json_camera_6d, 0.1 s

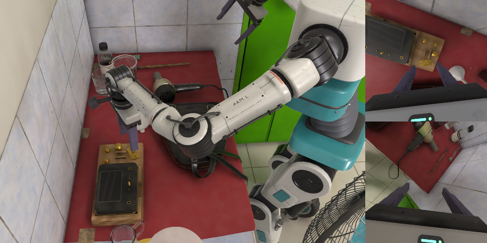R 183 -363 1418, -45 43 78, -56 -82 13, 112. L -174 57 1177, -1 68 73, -51 -64 58, 69. Base. Camera 982, 1 -70 -72
{"right": {"position": [0.183, -0.363, 1.418], "rotation": [-0.695, 0.380, -0.610, -0.559, -0.819, 0.128], "gripper": 0.112}, "left": {"position": [-0.174, 0.057, 1.177], "rotation": [-0.862, 0.367, -0.351, -0.507, -0.637, 0.581], "gripper": 0.069}, "base": [0.000, 0.000, 0.000]}

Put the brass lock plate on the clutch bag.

{"right": {"position": [0.183, -0.363, 1.417], "rotation": [-0.695, 0.380, -0.610, -0.559, -0.819, 0.128], "gripper": 0.112}, "left": {"position": [-0.174, 0.063, 1.180], "rotation": [-0.887, 0.325, -0.328, -0.462, -0.639, 0.616], "gripper": 0.069}, "base": [0.000, 0.000, 0.000]}
